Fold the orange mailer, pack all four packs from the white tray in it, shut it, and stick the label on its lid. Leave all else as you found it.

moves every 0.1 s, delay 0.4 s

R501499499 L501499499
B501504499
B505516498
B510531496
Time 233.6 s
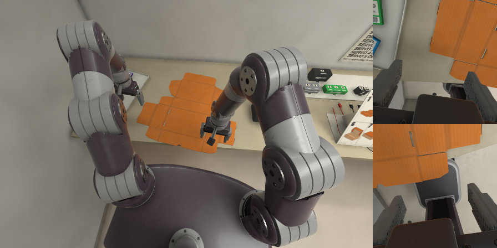C562 R530679331500600499598499479094e537557306 L432673377500600501598500479094e444562334

B513543494
B515551493
B516553492
B516549493
B513540494
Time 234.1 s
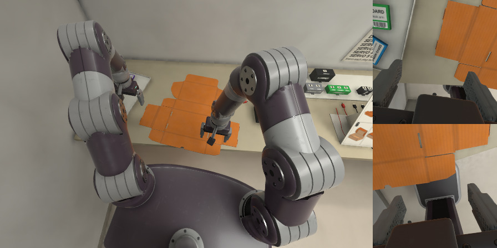C561 R529679331500600499598500479094e536557306 L431672378499600501598501479094e443563334

B508527496
hold
hold
R503499497
hold
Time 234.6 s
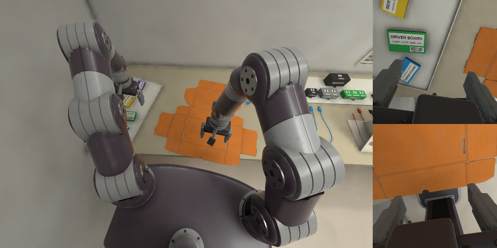C562 R531680330501600499598499479094e540557304 L433673377500600500598500479094e447562332

hold
hold
hold
hold
hold
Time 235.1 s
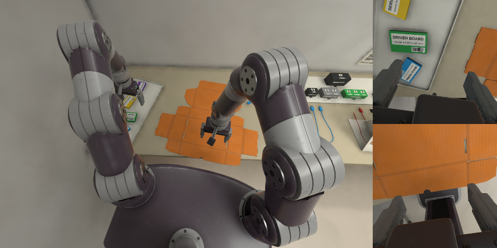C561 R530679331500600499598500479094e536557306 L432673378500600501598500479094e443562334

hold
R501499505502489501500 L522503502500500500460
R501500511504478502500 L544507505500500500460
R503500513504474503500 L555508506500500500460
R504499512504474503500 L556508506500500500460
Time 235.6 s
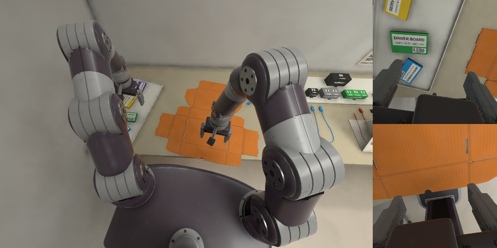C561 R530679331500600499598499479094e537557306 L432673378500600501598500479094e444562334

R502499512505474503500 L555508506500500500460
R501499512505474502500 L554508506
R501499512504474502500 L554508506500501499500
R502499512504474503500 L551507505
R502499512505474503500 L532504503
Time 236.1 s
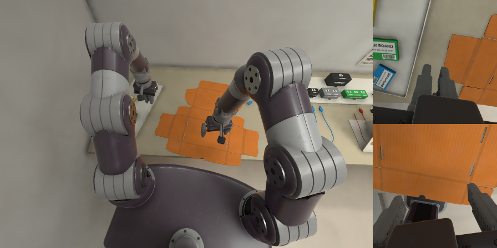C562 R531680336495600504598504519094e539557306 L455677381499600500598501479000e456565337

R501499511505474503500 L512501500
R500499510504474502500 L502499499
R500499511505474502500
R501499512505474503500
R502499512504474503500
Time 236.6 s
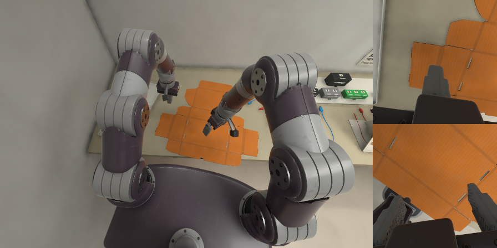C562 R531680343487599508578506563094e543560306 L477681384499600500598500478000e470570340

R502499511504474502500
R502499510504476502500
R501499505503485502500
R500499501
R500499499
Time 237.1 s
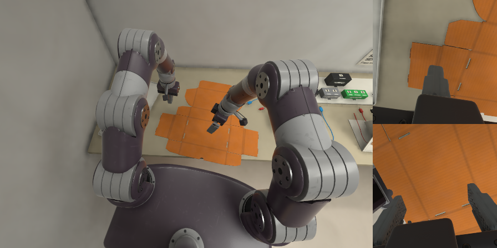C562 R532680350478597506539503592094e547564308 L478681384500600500598500478000e471570340

hold
hold
L500499499
R500499498
L500498498
hold
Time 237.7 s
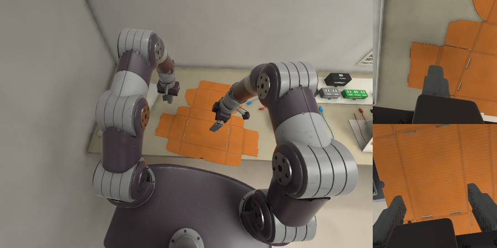C562 R532680352475597505522500598094e549567309 L478681384500600500598500478000e471570340

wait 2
R500501499 L500501499
R500508499e500509501 L500508499e500510501
R500516499e500517501 L500516499e500518501
R501519499e500520500 L500519499e500521501
R501515499e500517500 L500515500e500517500
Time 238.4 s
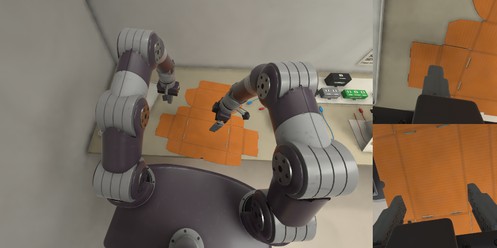C562 R532680352475597505522500598094e548566309 L478680384500600500598500478000e471570340

R500508499e500510500 L500508499e500511500
hold
hold
hold
hold
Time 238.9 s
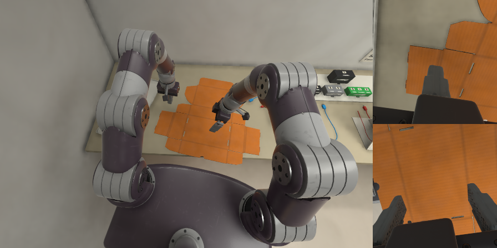C562 R532680352475597505522501598094e549567309 L478681384500600500598500478000e471570340

R493522500 L503520507
R485544501 L505540514
R482554502 L506550518
R483550502501500500500 L506547517
R489536500 L504533510
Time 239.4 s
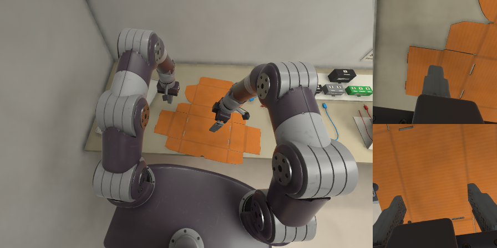C562 R532680352475597505522500598094e548566309 L478681384500600500598500478000e471570340

R496520498 L502517502
R500508498 L501508498
L501507499
hold
hold
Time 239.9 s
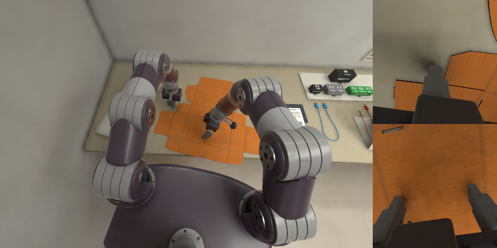C562 R525704352475597505522501598094e543586316 L480703391500600499598500478000e473592347

hold
R500506498 L505503499
L510501498
L510496497
L506489498499500499500
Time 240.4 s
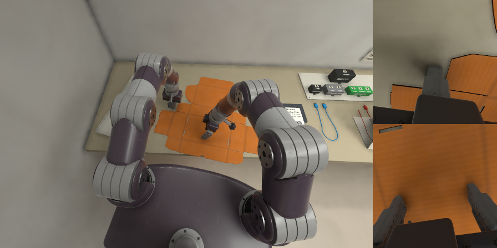C561 R525705354475597506522500598093e543588318 L480705392500600500598500478000e473594349

L505481498499500496500
L508478497498500492500
L512478496497500488500
L516478495496500484500
L521480494496500482500
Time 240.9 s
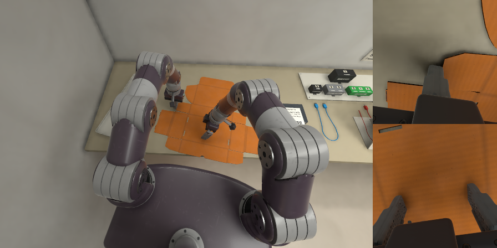C561 R525705353475597505522500598094e543587317 L483702391501600500598499478000e475592348

L526483493496500481500
L530488492496500483500
L532494492496500486500
L533504492
L532513492499500500500
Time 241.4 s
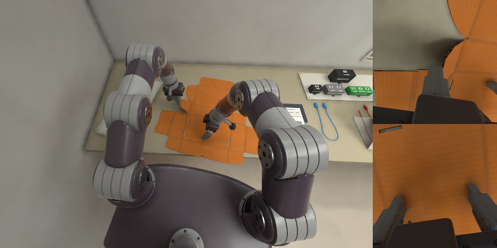C561 R525705354475597505522500597094e544587318 L491691390526596495594473479000e470585347

L529518493502500508500
L524522493504500513500
L519525494504500514500
L512520497503500512500
L499495500502500509500
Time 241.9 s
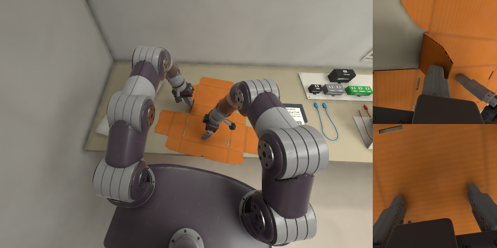C561 R525705353475597505522500598094e543587317 L506691386538592491590461480000e474587346

L486469503502500508500
L477456506503500511500
L471456504503500514500
L466469487501500511500
L462485470499500506500
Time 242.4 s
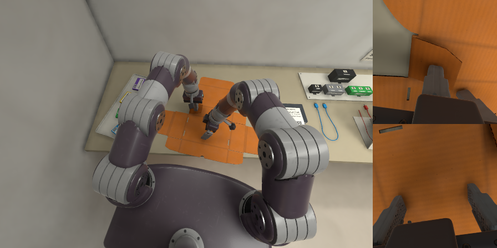C561 R524705353475597505522500597094e543587317 L511697385518598496596482479000e486590344

L460493461498500504500
L461494458497500503500
L464498456496500503500
L467504453495500503500
L469507451494501502500
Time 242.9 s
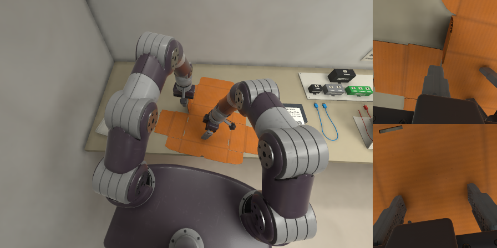C561 R525705354475597505522500598094e543587318 L495682378502600499598498478000e481572339

L469507451493500502500
L470507451493500502500
L472507455494500501500
L483504471
L494500489
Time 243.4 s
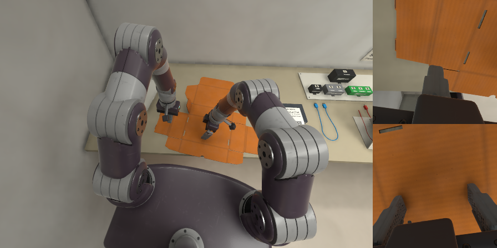C561 R525705354475597505522500598094e543588318 L477683354498600492597500478000e473563333

L499499498499500501500
hold
hold
L501514500
L502529500
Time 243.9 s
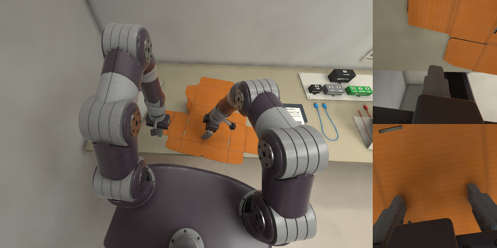C561 R525705354475597505522500598094e543588318 L468686339497599485598499478000e468562332

L503535500
L503533500
L502524499501501500500
L501515499
L500509500
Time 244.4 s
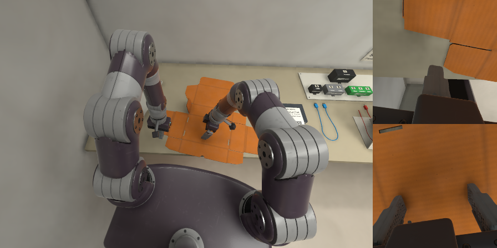C561 R525705353475597505522500598094e543587318 L468694339497599484598500478000e469567335

L501507499
L505504499
L509500497
L508494497
L505488498499500499500
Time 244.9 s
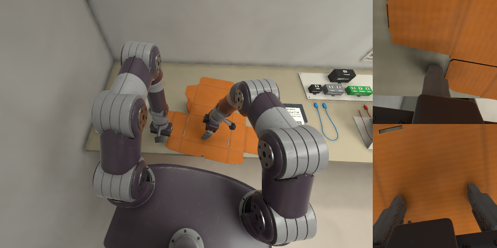C561 R525705353475597505522500598094e543587318 L469704339497599485597500477000e470578340

L504482499499499496500
L507480498498498492500
L510478498497498488500e485484492
L515478496496498484500e483485491
L521480495496497482500
